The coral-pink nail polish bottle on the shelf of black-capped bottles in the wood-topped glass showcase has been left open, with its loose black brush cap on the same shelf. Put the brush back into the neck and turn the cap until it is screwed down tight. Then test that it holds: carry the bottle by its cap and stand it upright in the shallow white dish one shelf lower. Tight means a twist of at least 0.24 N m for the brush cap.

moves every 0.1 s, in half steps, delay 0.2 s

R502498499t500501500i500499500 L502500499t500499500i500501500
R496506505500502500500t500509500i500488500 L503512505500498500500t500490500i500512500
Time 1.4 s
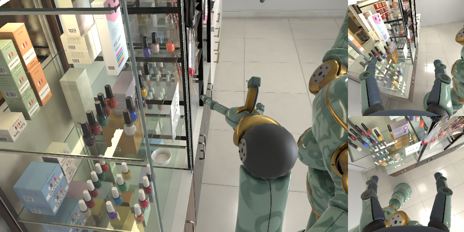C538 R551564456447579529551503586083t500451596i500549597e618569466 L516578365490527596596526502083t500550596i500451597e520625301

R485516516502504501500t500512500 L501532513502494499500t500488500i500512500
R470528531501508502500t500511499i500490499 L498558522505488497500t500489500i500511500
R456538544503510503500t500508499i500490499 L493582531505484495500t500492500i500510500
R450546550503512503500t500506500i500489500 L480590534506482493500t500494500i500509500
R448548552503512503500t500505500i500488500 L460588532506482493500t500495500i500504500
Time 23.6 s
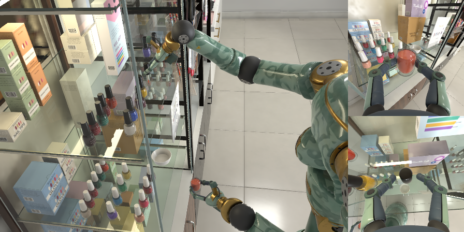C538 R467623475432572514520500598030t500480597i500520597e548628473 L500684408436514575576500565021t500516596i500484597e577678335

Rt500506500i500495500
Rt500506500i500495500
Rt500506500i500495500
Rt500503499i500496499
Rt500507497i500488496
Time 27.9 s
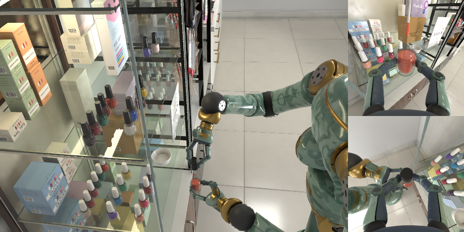C538 R500661409465572440413500550013t500489596i500513597e564656465 L500684408436514575576500565021t500516597i500484597e577678335

hold
R503504497
R505512497499500502500
R504512499
R502510499
R502510499
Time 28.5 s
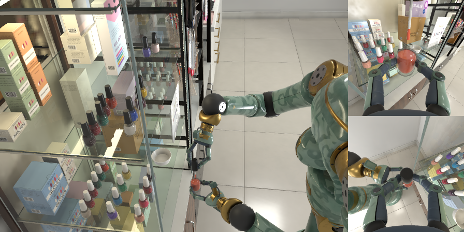C538 R500663409465571439413500550013t500489596i500513597e565657465 L500684408436514575576500565021t500516597i500484597e577678335

R503508497
R503504497
hold
hold
hold
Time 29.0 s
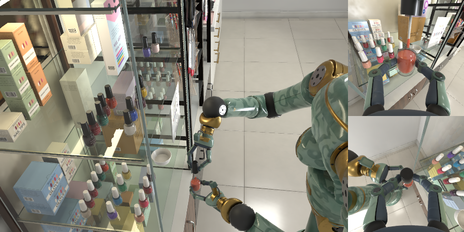C538 R500665409465571439413500550013t500489596i500513597e566658465 L500684408436514575576500565021t500516597i500484597e576678335

R501510498499486502500
R500524500499472502500
R498530499499468502500
R501530498500472500500
R502520499500494500500
R503510497500518500500
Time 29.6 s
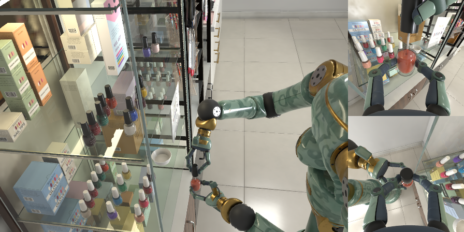C538 R500670410474571434407499535013t500489596i500513597e565657465 L500684408436514575576500565021t500516597i500484597e576678335

R505504495500532500500e524514494
R507500496500538500500
R508500494500538500500
R506500493500538500500
R504498495500538500500
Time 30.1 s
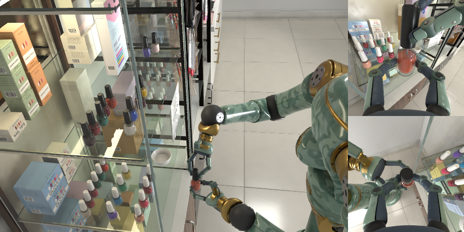C538 R501673409465571438413499549013t500489596i500513597e569660464 L500684408436514575576500565021t500516597i500484597e577678335

R501498498499538502500
R500498500499536502500
R501500498500536500500
R501500496500536500500
R504500495500532500500
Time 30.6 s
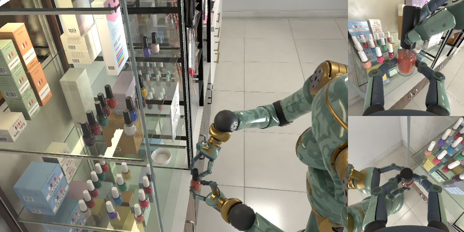C538 R501673409446570454435499576013t500489596i500513597e574664460 L500684408436514575576500565021t500516597i500484597e576678335

R504500495500524500500
R503502497500518500500
hold
hold
hold
